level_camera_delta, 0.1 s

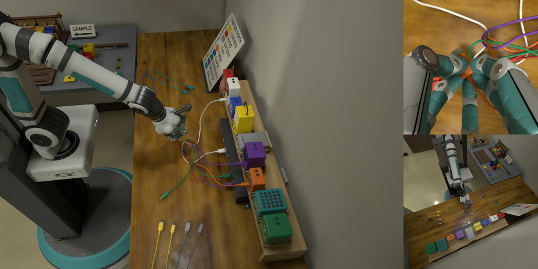R -80 806 657, 39 89 22, -58 43 -69, 7, tips 0 -19 144, 13 -5 149, 6 5 146, -6 6 146, -14 -5 148. Base. Camera 906, 1 78 63, 100 -1 0

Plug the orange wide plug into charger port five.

R496499477507524495493t500503499i483506490m492491493r508491493l516506491 B500500500
